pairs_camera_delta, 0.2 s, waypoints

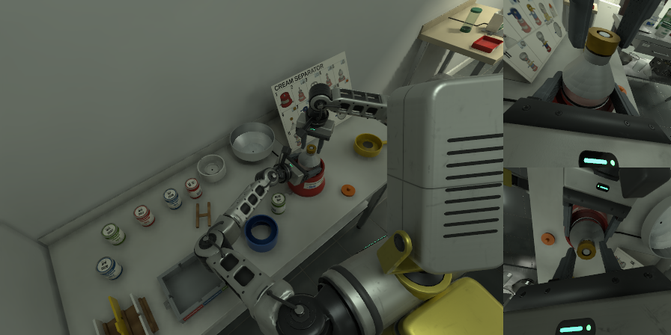R 207 -70 903, 6 62 78, -89 -32 32, 44. L 211 -18 966, 78 -26 57, 59 61 -53, 85. Base. Camera 873, -6 -63 -78

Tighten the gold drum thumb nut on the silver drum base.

R: position x=+0 y=+0 z=+0 rotation rx=-1.6 ry=-16.9 rz=-21.0 | L: position x=-1 y=+0 z=+0 rotation rx=+0.1 ry=-0.2 rz=-0.1 grip=-10 | base forward=+0 left=+0 turn_left=+0.0
